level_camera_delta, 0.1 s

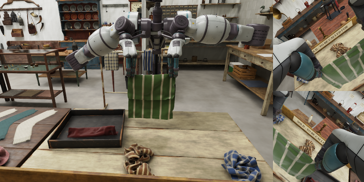R -29 252 900, 0 100 0, 8 0 -100, 0, tips 17 47 154, 26 64 155, 5 63 155. L 176 252 888, 0 100 -1, 19 1 98, 0, tips 18 -49 154, 26 -64 155, 6 -63 155. Base. Camera 1402, -1 36 93, 100 2 0

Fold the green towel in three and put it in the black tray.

R474501503500499500500t507528490i503481492m501491496 L473501502500500500500t506471489i502519492m501509495 B500500500
